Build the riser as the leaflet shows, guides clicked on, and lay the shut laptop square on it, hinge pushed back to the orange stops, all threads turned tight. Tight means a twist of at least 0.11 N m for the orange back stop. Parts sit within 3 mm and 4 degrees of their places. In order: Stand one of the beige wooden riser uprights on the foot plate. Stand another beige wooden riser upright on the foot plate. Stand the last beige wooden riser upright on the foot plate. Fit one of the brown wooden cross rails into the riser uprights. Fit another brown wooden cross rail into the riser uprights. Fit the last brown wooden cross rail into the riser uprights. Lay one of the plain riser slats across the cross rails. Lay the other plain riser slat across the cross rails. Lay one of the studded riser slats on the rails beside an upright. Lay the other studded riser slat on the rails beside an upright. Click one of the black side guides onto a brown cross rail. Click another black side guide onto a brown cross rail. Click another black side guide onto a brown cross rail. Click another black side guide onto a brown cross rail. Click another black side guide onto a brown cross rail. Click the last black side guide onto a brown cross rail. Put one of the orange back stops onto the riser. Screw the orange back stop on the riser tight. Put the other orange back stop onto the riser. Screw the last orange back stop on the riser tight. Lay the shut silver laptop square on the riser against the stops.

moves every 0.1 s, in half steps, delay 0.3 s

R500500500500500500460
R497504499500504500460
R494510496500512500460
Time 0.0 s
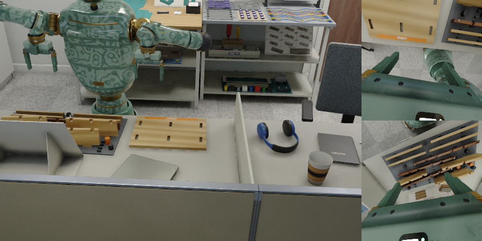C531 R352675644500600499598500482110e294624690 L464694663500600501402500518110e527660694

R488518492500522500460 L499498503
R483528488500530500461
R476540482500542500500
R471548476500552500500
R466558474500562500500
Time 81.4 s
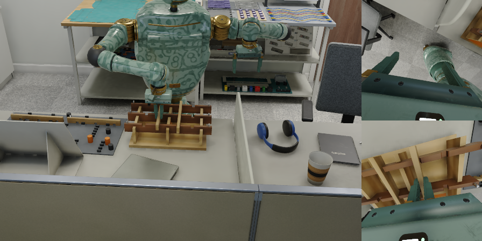C531 R479722621501600500400501505011e411661649 L580694684499600501401500487110e630660732

hold
hold
R500506500502500499515
hold
hold
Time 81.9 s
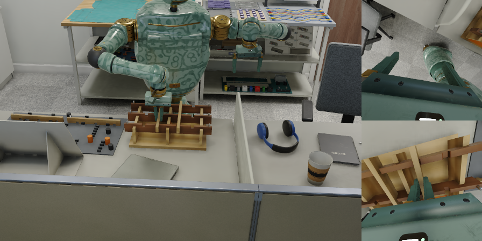C531 R479723621501600499400501505011e411662649 L580694684499600501401500487110e630660732

hold
R499494503
R499474503
R495452503
R470440507500490500500
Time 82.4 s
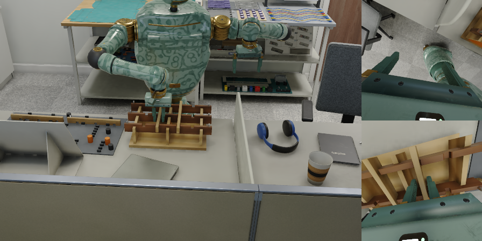C531 R479724621501600500400501505026e411663649 L580694684499600501401500487110e630660732

R443446515500480500500
R417468521500474500500
R402490525501470502500
R394500527503466501500
R394502527502464499500
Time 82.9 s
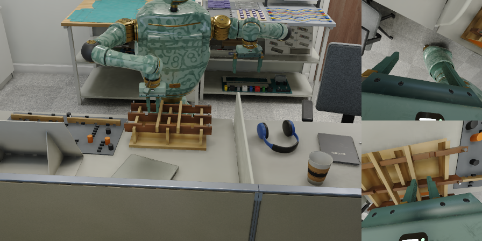C531 R468712623501600500400501493026e401655653 L580694684499600501401500487110e630660733

R394502527500466500500
R394502529501466502500
R394502529503466501500
R395502526503466501500
R395502526500466500500
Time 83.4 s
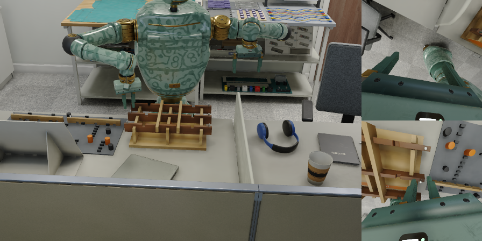C531 R440712630501600499407500463026e378653668 L580694684499600501401499487110e630660733

R394502527500466500500
R394502529501466502500
R395502526501466502500
R395502526500466500500
R395504526500466500500
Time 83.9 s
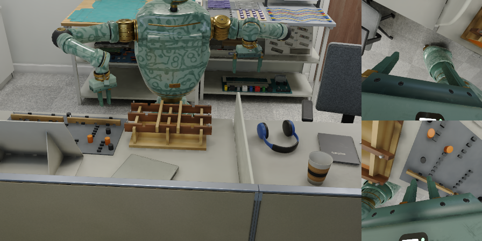C531 R412713637501600500423500436026e362654690 L580694684499600501401499487110e630660733

R395502526501466502500
R395502524501466502500
R395502524501466502500
R393502525501466502500e494514553
R393502525500466500500e496512548
